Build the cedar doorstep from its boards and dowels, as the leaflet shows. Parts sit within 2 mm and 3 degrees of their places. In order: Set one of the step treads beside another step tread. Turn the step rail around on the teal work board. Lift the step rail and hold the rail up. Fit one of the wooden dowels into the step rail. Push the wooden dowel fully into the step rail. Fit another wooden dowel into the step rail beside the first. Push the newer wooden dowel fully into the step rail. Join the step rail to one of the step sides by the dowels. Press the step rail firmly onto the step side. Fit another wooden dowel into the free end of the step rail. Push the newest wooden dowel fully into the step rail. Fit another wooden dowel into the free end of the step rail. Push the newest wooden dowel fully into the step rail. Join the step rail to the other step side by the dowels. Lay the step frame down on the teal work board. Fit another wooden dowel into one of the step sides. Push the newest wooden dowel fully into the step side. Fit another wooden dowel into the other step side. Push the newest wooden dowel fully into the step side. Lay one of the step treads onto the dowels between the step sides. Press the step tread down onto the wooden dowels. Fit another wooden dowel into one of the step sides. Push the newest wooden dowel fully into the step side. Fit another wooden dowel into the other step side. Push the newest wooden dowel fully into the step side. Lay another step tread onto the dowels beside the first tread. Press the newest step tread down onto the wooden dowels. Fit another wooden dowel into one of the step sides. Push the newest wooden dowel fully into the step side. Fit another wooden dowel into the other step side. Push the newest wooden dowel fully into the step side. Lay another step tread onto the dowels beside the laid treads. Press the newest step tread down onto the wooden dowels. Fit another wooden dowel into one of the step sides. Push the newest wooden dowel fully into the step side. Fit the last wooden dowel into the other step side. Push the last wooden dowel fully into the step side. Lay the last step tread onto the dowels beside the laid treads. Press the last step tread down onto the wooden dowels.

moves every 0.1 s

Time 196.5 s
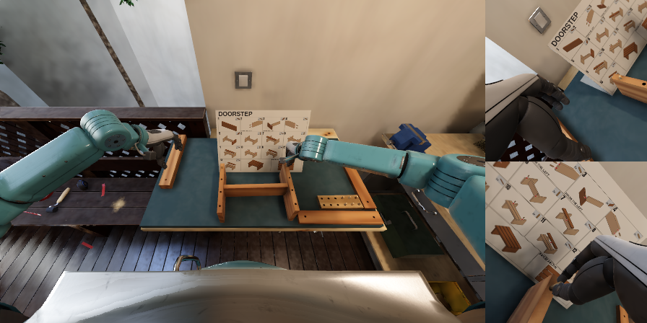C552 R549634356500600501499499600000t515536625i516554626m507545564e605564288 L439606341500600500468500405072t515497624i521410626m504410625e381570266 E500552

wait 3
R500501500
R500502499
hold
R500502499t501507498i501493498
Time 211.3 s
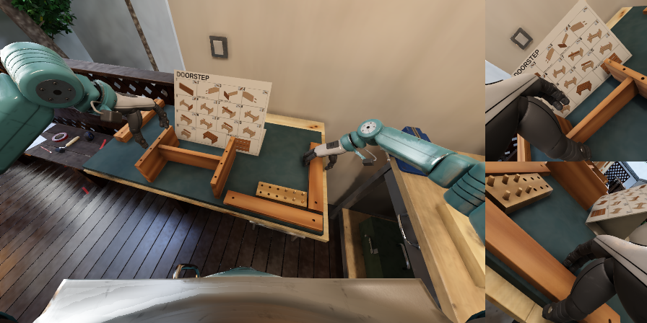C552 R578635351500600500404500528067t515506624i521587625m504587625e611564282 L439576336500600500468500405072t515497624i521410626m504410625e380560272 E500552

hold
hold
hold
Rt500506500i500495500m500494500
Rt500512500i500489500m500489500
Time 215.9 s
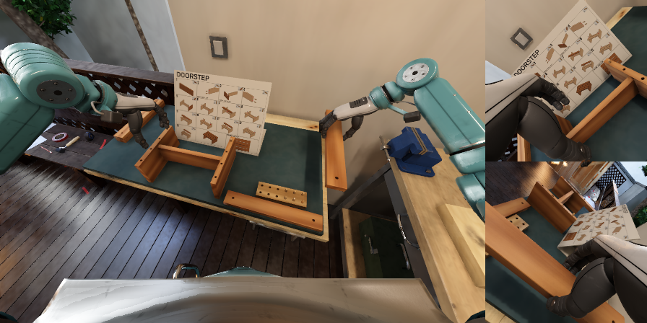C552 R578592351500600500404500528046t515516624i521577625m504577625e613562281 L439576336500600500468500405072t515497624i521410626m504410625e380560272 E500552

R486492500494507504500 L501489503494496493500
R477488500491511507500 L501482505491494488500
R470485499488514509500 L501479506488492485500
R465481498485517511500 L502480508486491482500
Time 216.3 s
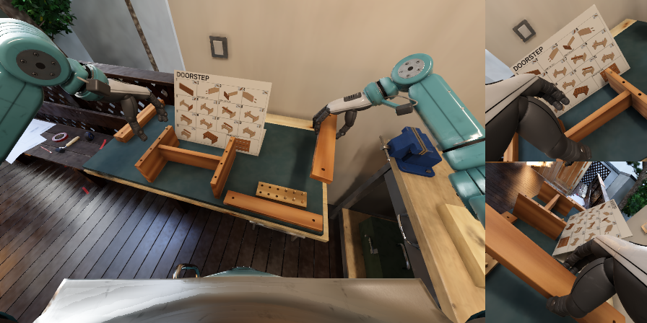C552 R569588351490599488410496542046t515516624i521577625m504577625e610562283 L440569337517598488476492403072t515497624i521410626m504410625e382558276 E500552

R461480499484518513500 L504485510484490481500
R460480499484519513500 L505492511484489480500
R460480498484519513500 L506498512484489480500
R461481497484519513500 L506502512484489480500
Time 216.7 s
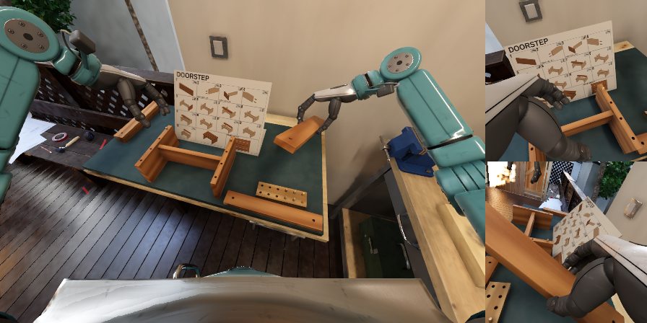C552 R553580350470591473423493564046t515516624i521577625m504578625e607564285 L443565341543586472485477404072t515497624i521410626m504410625e386559280 E500552

R461484497483519513500 L506503511484489480500
R461486497483519513500 L506504511484489480500
R460487497484519513500 L507503511484489480500
R461488497484520513500 L508503511484489480500
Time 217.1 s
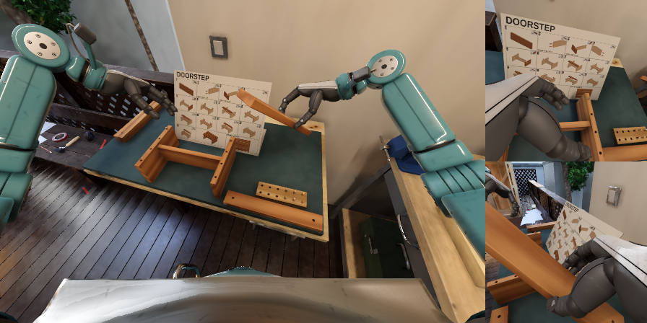C552 R535573348445576465445499584046t514516624i521577625m504578625e604567286 L447565345571560463490457410072t515497624i521410626m504410625e390564282 E500552

R461489496483520513500e496508499 L508504510484489480500
R460490496483519514500 L508504510484489480500
R460492496483519513500 L507504509484489480500
R460494495483519513500 L507504508486490482500
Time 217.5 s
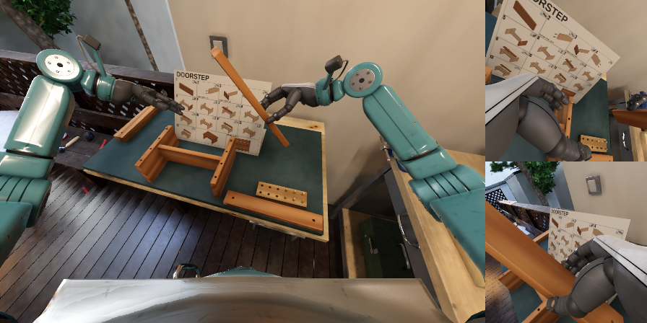C552 R515567347420552469473515595046t514516624i521577625m504578625e601571286 L452565350592522467487438423072t515497624i521410626m504410625e393570281 E500552

R460496495484520513500 L506503507488492485500
R459500495484520513500 L505502505491494489500
R459504495483519513500 L503501504494496492500
R459508494483519513500 L502501502497498496500
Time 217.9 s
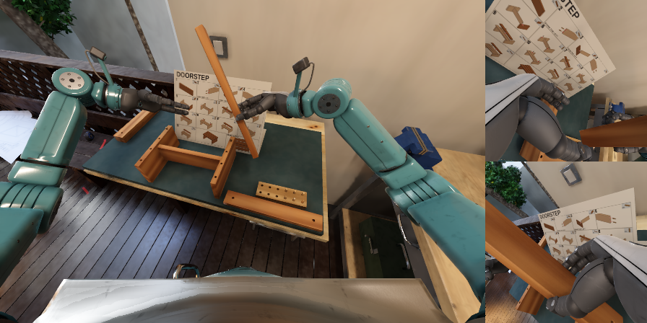C552 R497566345406529484495535593046t514516624i521577625m504578625e592578287 L454565353597501474482430431072t515497624i521410626m504410625e396574280 E500552

R459509494484519513500 L501500500499499499500
R458510494484520513500
R459510494484519513500
R463509495485518512500e459517493
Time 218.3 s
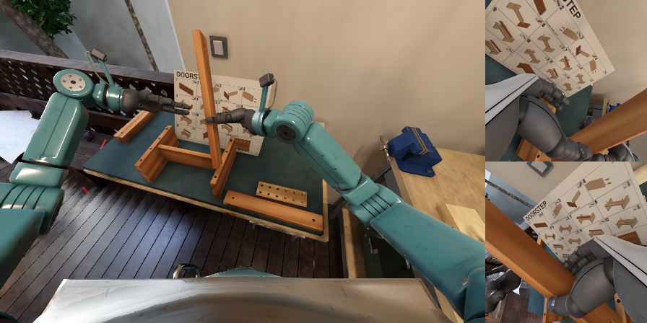C552 R481569343401512504510554583046t514516624i521577625m504578625e574590284 L454565353597500475482429431072t515497624i521410626m504410625e396575280 E500552

R468508496487516510500e465510495
R476506496491511507500e471508495
R484504497494507505500e478507494
R492501499497504503500 L500500500
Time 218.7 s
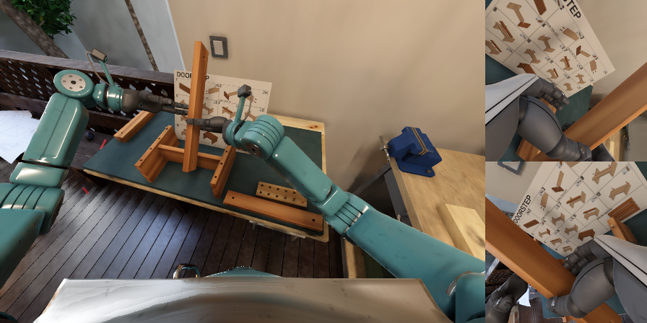C552 R468572342403500524517570570046t514516624i521577625m504578625e562594282 L454565353597500475482429431072t515497624i521410626m504410625e396575280 E500552

hold
hold
hold
L508500497t500497500i500503500m500503500
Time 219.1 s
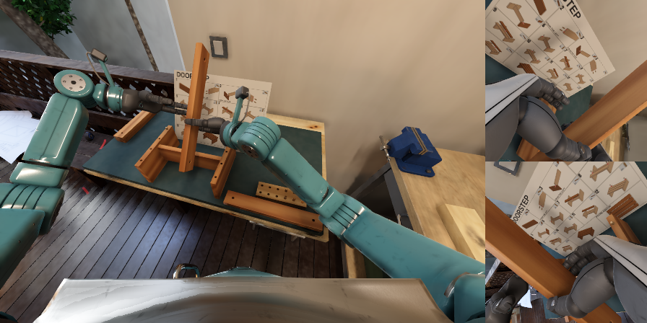C552 R467572342403500525517571568046t514516624i521577625m504578625e561594281 L454565353597500475482429431072t515497624i521410626m504410625e396575280 E500552

L516499495500500501500t500491500i500504500
L520499494500499502500t500498500i500500499m500502500
L519499494t500499500i500499500
L516499495t501485499i500510500m500507499
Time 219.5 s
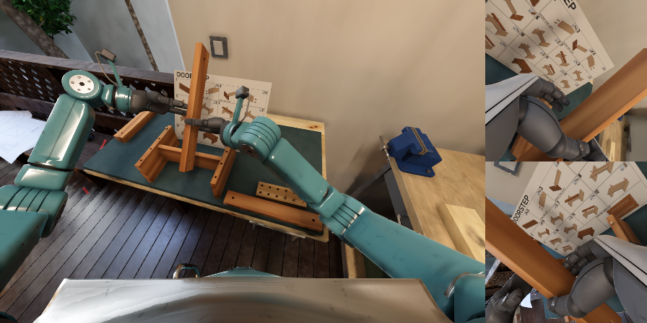C552 R467572342403500525517571569046t514516624i521577625m504578625e561594282 L461565351597502476484429431065t515492625i521412625m504412625e396576279 E500552

L512500497t500499500i500503500m500502500
L507500498t500491500i500507500m500504500
Lt499508500i500497500m500498501
Lt500505500m500499500
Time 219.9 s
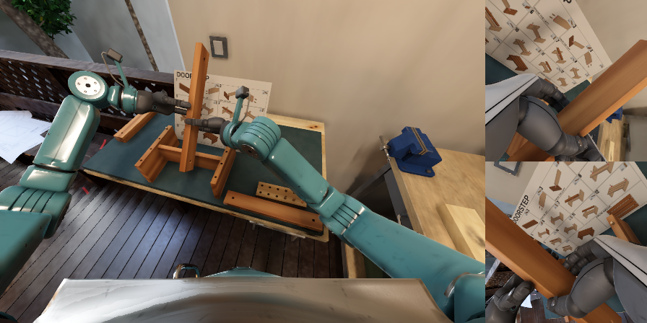C552 R467572342403500525517571569046t514516624i521577625m504578625e561594282 L465565350597502476484429431054t515486625i521418626m504416625e397577279 E500552

hold
Lt500497500i500503500m500503500
Lt500490500i500509500m500509500
Lt500489500i500511500m500512500
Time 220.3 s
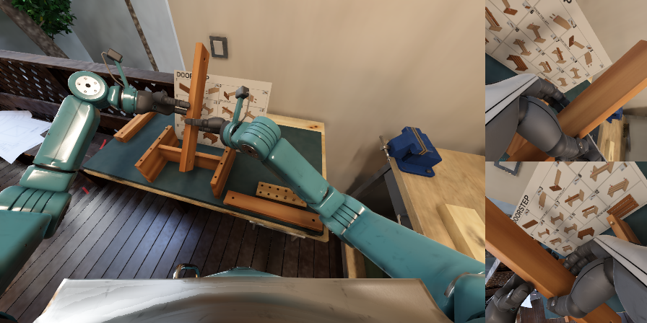C552 R467572342403500525517571569046t514516624i521577625m504578625e561594282 L465565350597502476484429431057t515489625i521417626m504416625e397577279 E500552

Lt500489500m500512500
L500500500t500496499i500503499m500501499
Lt501484497i500509498m500503498
Lt502473493i499516496m500507497
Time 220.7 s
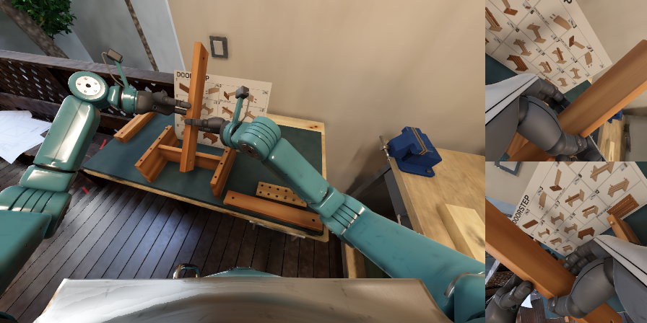C552 R467572342403500525517571569046t514516624i521577625m504578625e561594282 L465565350597502476484429431048t515484625i521422625m504421625e397577279 E500552

Lt502471493i499519496m500510497
Lt502471493i499521496m500512498
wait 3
Rt502523495i499485497m501491498
Rt501508499i500495499m500497499
Rt500499500i500501500m500501500
Rt500499500i500501500
Rt500499500i500502500m500502500
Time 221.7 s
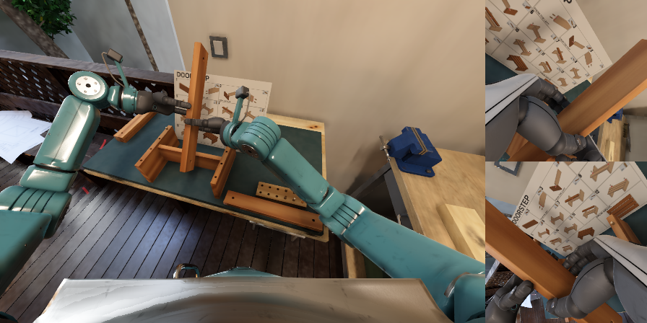C552 R467572342403500525517571569050t514514624i521578625m504579625e561594282 L465565350597502476484429431046t515483624i521423625m504422626e397577279 E500552

Rt500498500i500502500m500502500
Rt501494500i500505500m500506500
Rt501489500i500510500m500510500
Rt501491500m500508500
Rt501495500i500505500
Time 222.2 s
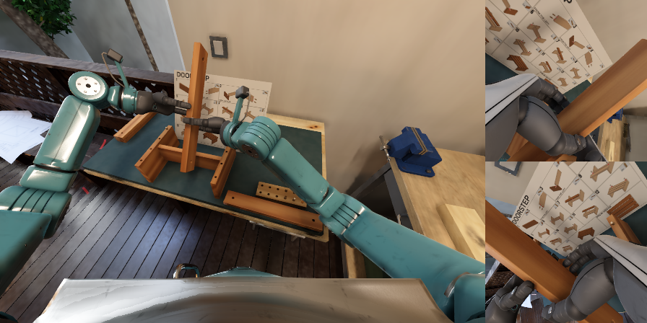C552 R467572342403500525517571569070t515504624i521589625m504589625e561594282 L465565350597502476484429431046t514483624i521423625m504422626e397577279 E500552

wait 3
Rt500501500
hold
hold
R502500499
R510500497
R521500495t500504500i500498500m500497500
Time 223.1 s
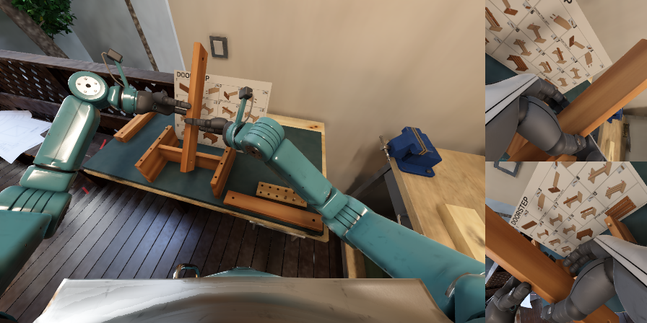C552 R470572342403500525518571569070t515505624i521589625m504589625e563594281 L465565350597502476484429431046t514483624i521423625m504422626e397577279 E500552

R532500492501499499500t500509500i500492500m500492500
R539501490502497497500t500513500i500488500m500488500e540500493 L500499500500500501500
R537502492505493494500t500512500i500488500m500488500e544493497 L500499502502501503500
R532503494508489491500t500511500i500488500m500488500e544487499 L499498505505503506500
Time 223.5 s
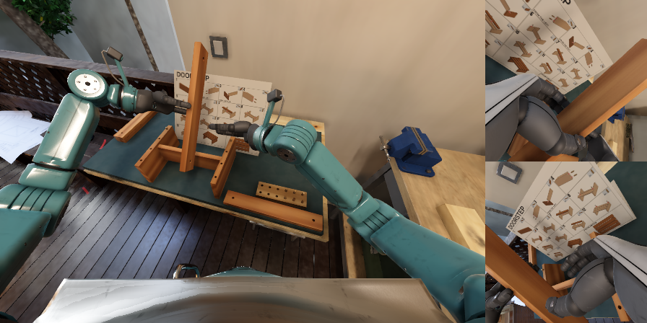C552 R485573338402505518517566573044t515517624i521577626m504576625e578594278 L465565351597505475486430430046t514483624i521423625m504422626e397576280 E500552

R531504494511486487500t500509500i500488500m500488500e546481500 L498496508508505510500
R534505494513484485500t500509500i500495500m500495500 L498494509510507514500
R536506493514482484500t500502500i500494500m500495500 L498493510512508516500
R535505493514482483500t500503500m500497500 L498494512513509517500
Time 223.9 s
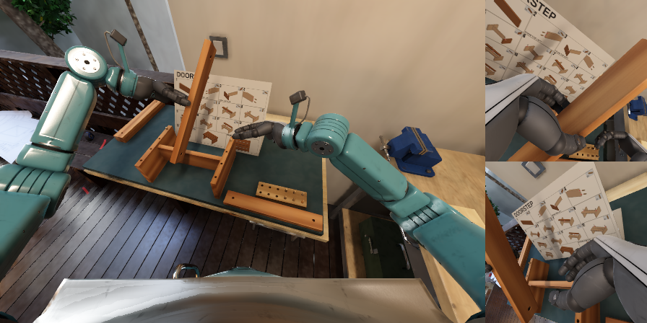C552 R500576334403526498510547588028t515525624i521567626m504568625e597585277 L463564354590529468491440421046t514483624i521423625m504422626e399569286 E500552

R533505495514482483500i500497499m500498499 L498496512513509518500
R531505497514481483500t501512498i500493498m501496499 L498499512513508518500
R525505503514481483500t500501500i500499500m500499500 L498503511514508518500
R519506510514482483500t500508498i500494499m500497499 L498507511514509518500t504471493i500520496m500511497
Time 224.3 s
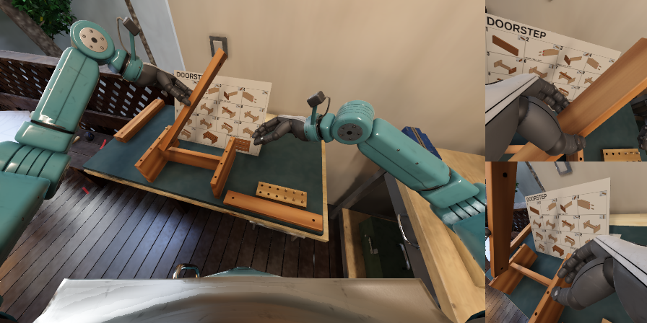C552 R511579333414548483497529596017t516532624i521562624m504564625e609573277 L462565359576555465494453412046t514483624i521423625m504422626e402561293 E500552

R511506519515482483500t499496501i500503501m500501501 L498511511513509518500
R504506526515481483500 L498514511513509518500
R499506530514481483500 L499517511513509517500
R497507532514482483500t500498500 L499519510514508517500
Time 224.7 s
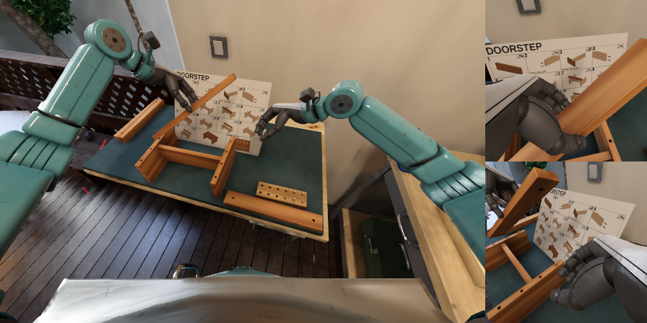C552 R515583345438574474472511596022t515528624i521565625m504565626e605567285 L461573364550581471492471405046t516483625i521423625m504422625e405558295 E500552

R496507533515482483500 L499521510514508518500
R496507533515482483500 L499523509513509518500
R496507532515482483500 L500526510513509517500
R496507532515482483500 L500528509513509517500
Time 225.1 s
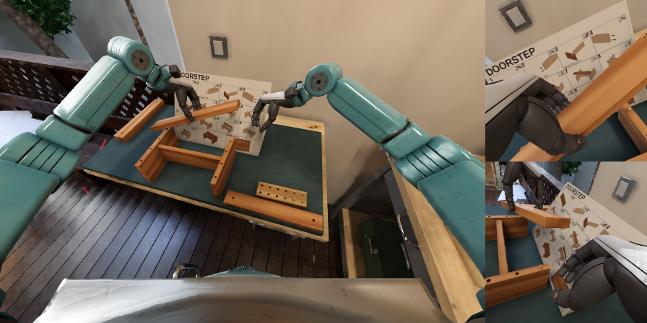C552 R514587359465591478449501586022t515528624i521565625m504565626e593561296 L459584369524596484484488402046t516483625i521423625m504422625e406559295 E500552

R496507532515482483500 L499527508513508517500
R496507531515483484500 L499525508512507515500
R497507528514484485500 L500525506509506511500
R498506524512486487500 L500525504506504508500t501470492e499507497
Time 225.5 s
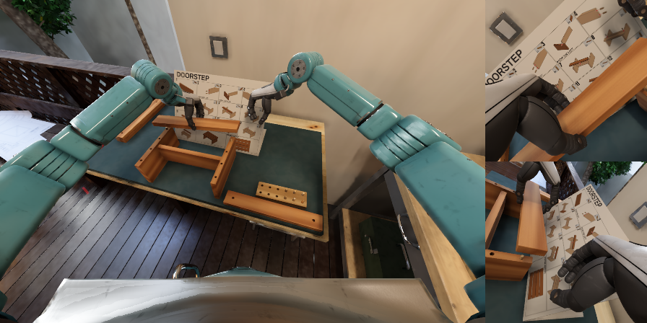C552 R514590371489599491431499572022t515528624i521565625m504565626e579555303 L458594372504600497477498403046t516483625i521423625m504422625e407563294 E500552

R498505518509490490500 L500523502503502504500
R498503512507493493500 L500518500501501502500
R499501506 L500510500
L500503500
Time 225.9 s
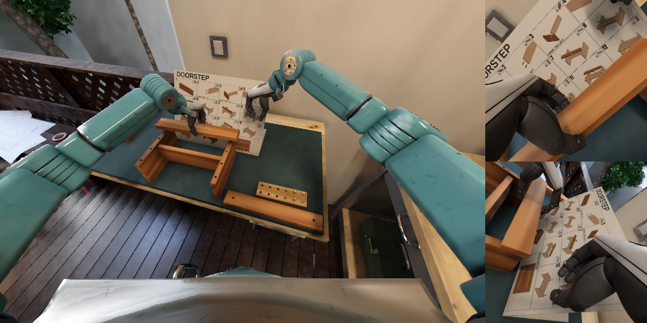C552 R514591377500600500423500564022t515528624i521565625m504565626e573552305 L458602373500600500474500403046t515483624i521423625m504422625e407565293 E500552

R500500500500500500500
hold
hold
hold
L500500499502500501500
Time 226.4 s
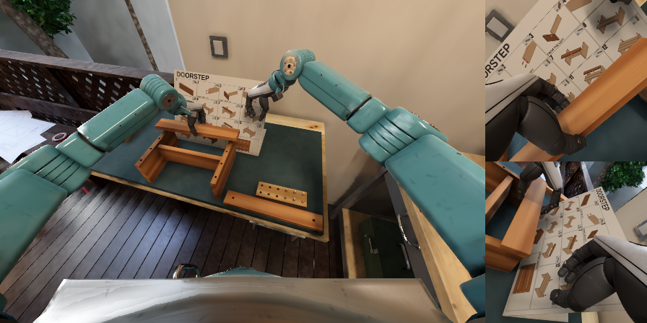C552 R514591377500600500423500564022t515528624i521565625m504565626e573552305 L458602373500600500475500403046t515483624i521423625m504422625e407565293 E500552

L500501499503499502500
L500502498503499502500
L499501499503500502500
L499500499
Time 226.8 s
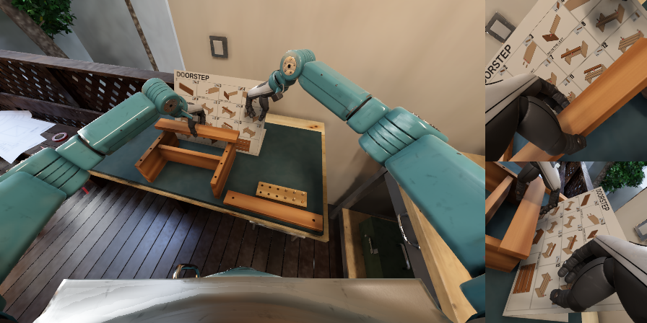C552 R513591377500600500423500564022t515528624i521565625m504565626e573552305 L458603373497600504475503403046t515483624i521423625m504422625e406566292 E500552

hold
L500500500
hold
hold
hold
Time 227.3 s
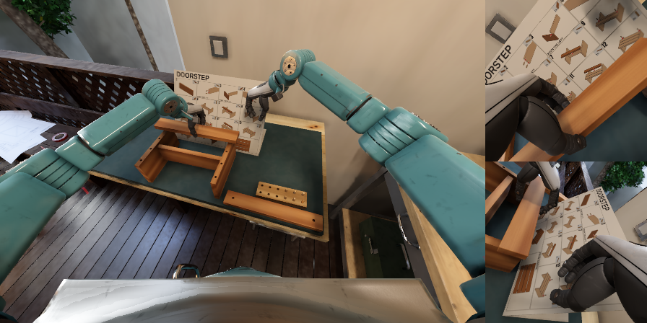C552 R514591377500600500423500564022t515528624i521565625m504565626e573552305 L458603373497600505475504403046t515483624i521423625m504422625e406566292 E500552

hold
L501499501
L501500501
L501501500
L500503500
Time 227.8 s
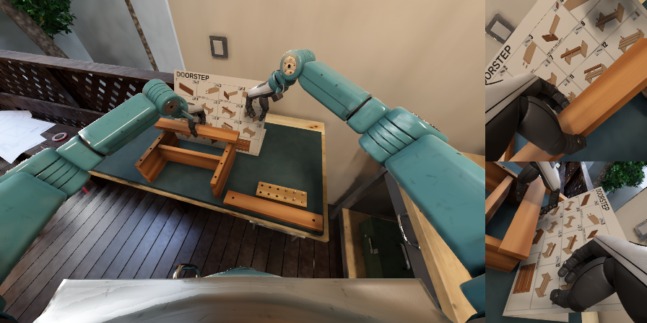C552 R514591377500600500423500564022t515528624i521565625m504565626e573552305 L458603373497600505475504403046t515483624i521423625m504422625e406567292 E500552

L500504500
L500504500
L500503499
L500503499
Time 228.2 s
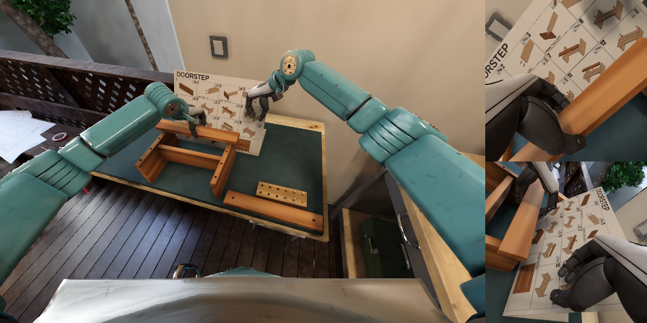C552 R514591377500600500423500564022t515528624i521565625m504565626e573552305 L458605373497600505475504403046t515483624i521423625m504422625e406567292 E500552

L500503500
hold
hold
hold
L500500500
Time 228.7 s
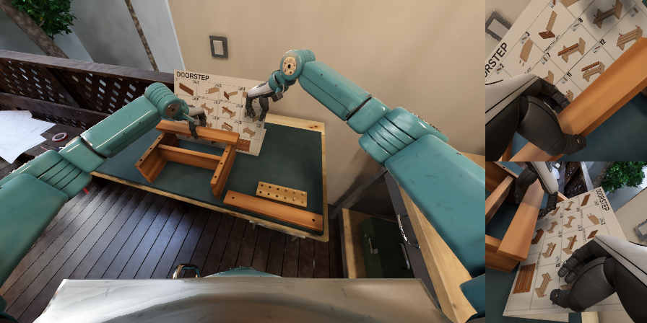C552 R514591377500600500423500564022t515528624i521565625m504565626e573552305 L458605373497600505475504403046t515483624i521423625m504422625e406567292 E500552

hold
hold
hold
L500500500500500500500
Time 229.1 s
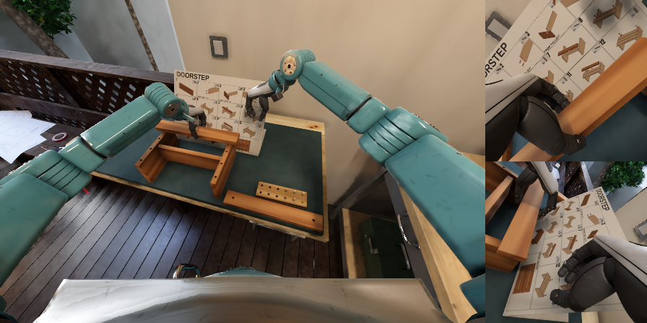C552 R514591377500600500423500564022t515528624i521565625m504565626e573552305 L458605373497600504475503403046t515483624i521423625m504422625e406567292 E500552

hold
hold
hold
Lt501479496i500514498m501508498
L500501500t500494499i500504499m500502499
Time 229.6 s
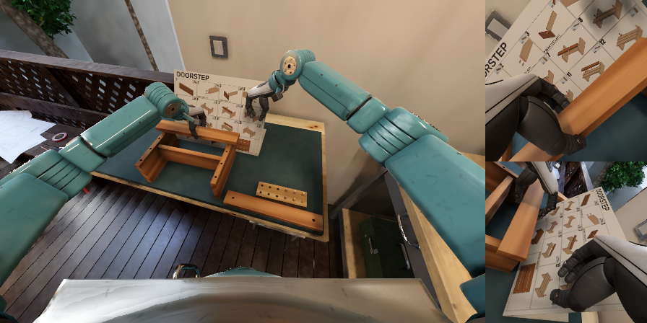C552 R514591377500600500423500564022t515528624i521565625m504565626e573552305 L458605373497600504475503403046t515484624i521422626m504422625e406567292 E500552

L500502500501500500500t500501500i500499500m500499500
Lt500501500i500499500m500499500
Lt500501500i500498500m500498500
Lt500502500i500498500m500498500
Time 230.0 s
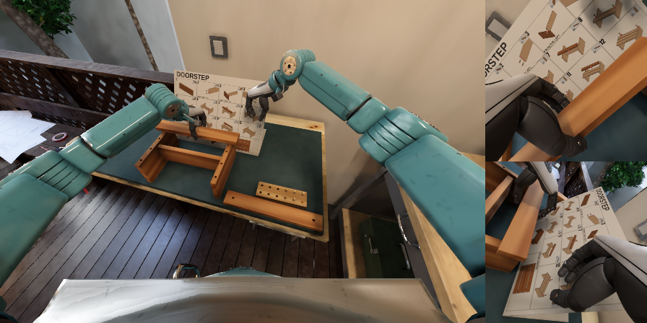C552 R514591377500600500423500564022t515528624i521565625m504565626e573552305 L458606373497600505475504403051t515486624i521420625m504420625e406568292 E500552

Lt500507500i500494500m500494500
Lt500508500i500494500m500494500
Lt500505500i500496500m500496500
Lt500501500m500499500
hold
L500499500
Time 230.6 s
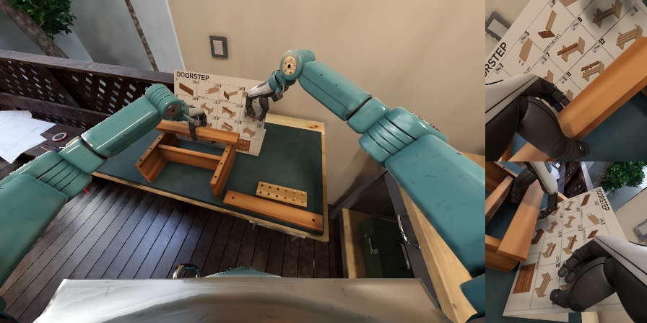C552 R514591377500600500423500564022t515528624i521565625m504565626e573552305 L458606373497600505475504403063t515492624i521415625m504414625e406568292 E500552

hold
L500499500
R498501499 L500499500
R491502495 L500498500
R481504490 L500496500
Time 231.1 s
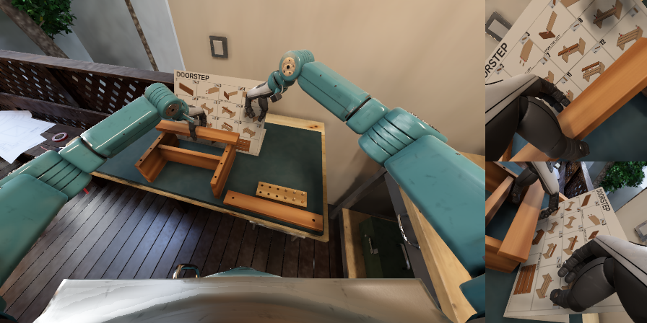C552 R513591376500600500423500564022t515528624i521565625m504565626e573553305 L458605373497600505475504403063t515492624i521415625m504414625e406567292 E500552

R469505484 L499490500
R461506480 L498485501t500496500i500503500m500503500
R460507480 L492486502500502499500t500491500i500509500m500509500
R464507482500501500500 L483490504499504499500t500488500i500512500m500512500
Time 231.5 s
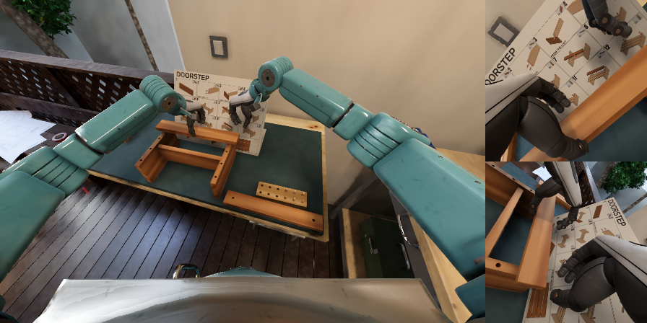C552 R499593369500600500423500564022t515528624i521565625m504565626e567555305 L457601373497600505475504403060t515490624i521416625m504416625e405565292 E500552

R474505487500505500500 L472495507499506500500t500489500i500512500m500512500
R485504492500510500500 L462497511499508499500t500490500i500512500m500512500
R494503497500515500500 L453498513498509499500t500490500i500506500m500505500
R499502499500520500500 L448498514498510499500t500497500i500505500m500506500
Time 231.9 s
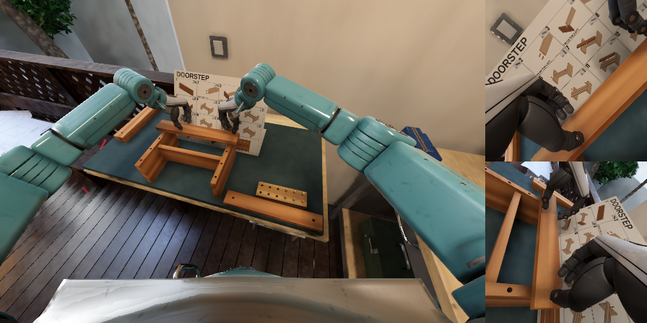C552 R489596365500600500433500574022t515528624i521565625m504565626e564557305 L441598377499600503464502407029t515476625i521432626m504432626e400562290 E500552

R500502500500524500500 L452499513498510499500t500496500m500503500
R500503500500527500500e494499500 L459499510498509500500t500497499i500504499m500502499
R500503500500528500500 L471499508499507500500t501487497i500509498m500504499
R501502500500527500500 L481499505499504500500t500497499i500503499m500501499
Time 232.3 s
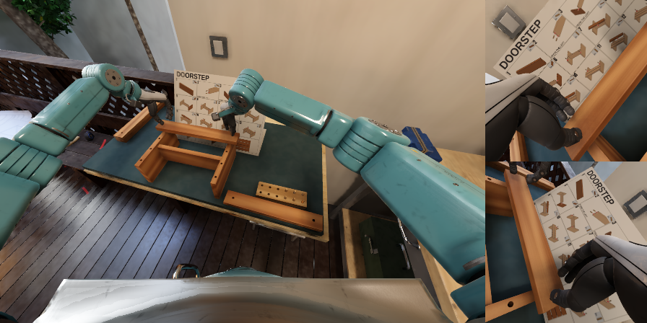C552 R489597364500600500465500594022t515528624i521565625m504565626e561557305 L424598382501600500452500412019t515470624i521437625m504435625e399558292 E500552

R500502500500524500500 L491500502t500502501i500498501m500500501
R500502500500521500500 Li500495501
R499502500500515500500
R500501500500510500500 L500500500t500501500
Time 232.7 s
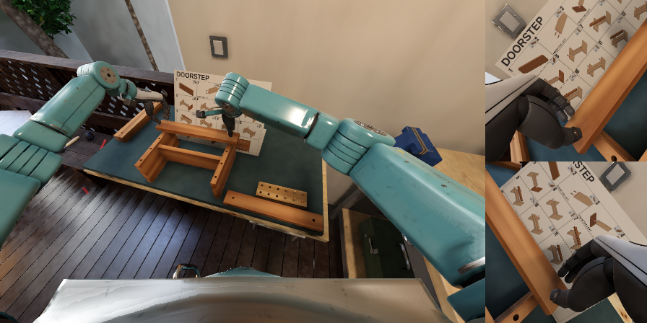C552 R489598364500600500495500600022t515528624i521565625m504565626e555557304 L421598382500600500451500413022t515472625i521435625m504435626e400557292 E500552

R501500500500505500500
R500500500
hold
hold
R500506500 L499505500
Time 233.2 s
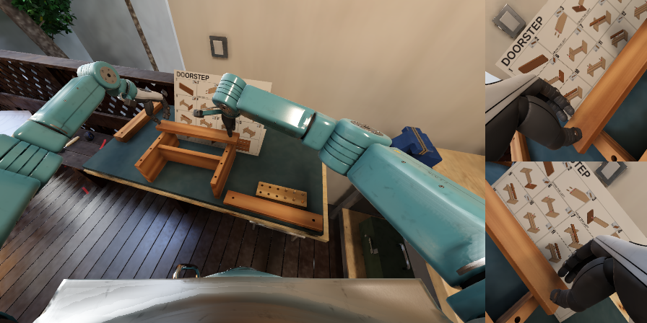C552 R489598364500600500499500600022t515528624i521565625m504565626e554557304 L421598382500600500451500413022t515472624i521435625m504435626e400557292 E500552

R500511500 L499511500
R499512500 L500512501
R499510500 L500510501
R500509500 L500509500
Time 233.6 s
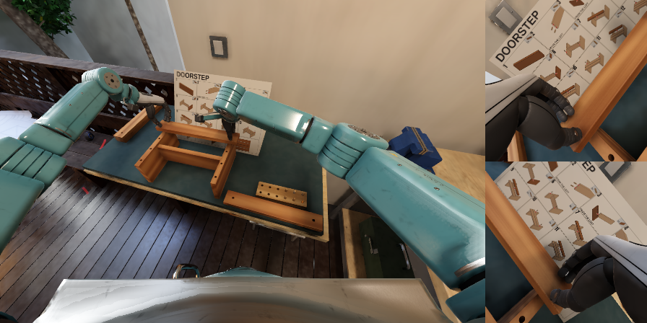C552 R489602365500600500499500600022t515528624i521565625m504565625e553560304 L421602383500600500451500413022t515472624i521435625m504435626e400559292 E500552

R500512500m500501500 L500511500m500499500
R500514500 L500513500
R500516500i501501500 L500516500
R500518500 L500518500
